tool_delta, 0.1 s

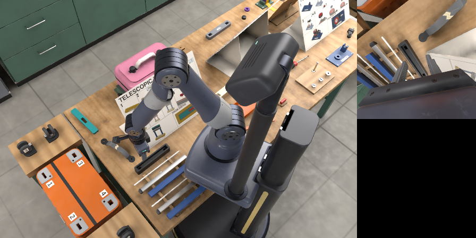R -165 1274 664, 1 100 1, -48 0 88, 50. Base. Camera 2189, 0 84 55, 100 0 0

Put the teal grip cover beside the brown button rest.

R542528471500500526500 B500500500
